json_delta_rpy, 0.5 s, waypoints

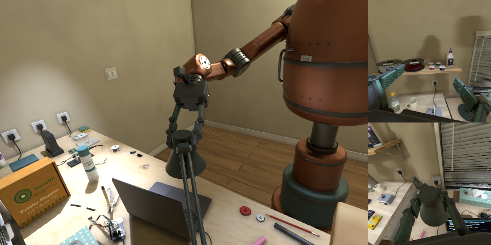R 677 318 1187, 32 80 -51, 93 -37 0, 50. L 151 633 1444, 75 66 -7, 61 -73 -29, 138. Camera 689 743 1430, -5 -91 -42, -99 10 -11

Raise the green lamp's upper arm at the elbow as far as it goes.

{"right": {"position": {"x": -0.2, "y": -133.0, "z": -114.9}, "rotation": {"roll": -6.0, "pitch": -0.3, "yaw": -0.3}, "grip": 0.30}, "left": {"position": {"x": 0.2, "y": -1.2, "z": 0.6}, "rotation": {"roll": 0.1, "pitch": 0.0, "yaw": 0.0}}}
